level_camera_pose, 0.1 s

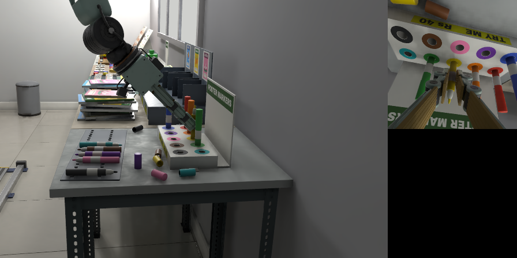R -6 295 1131, 68 71 21, -30 0 95, 16. Base. Camera 388, 1 27 96, 100 -4 0
R499574533568571521470500595016 B500500500

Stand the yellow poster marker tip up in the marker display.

R499575533568571521470500596000
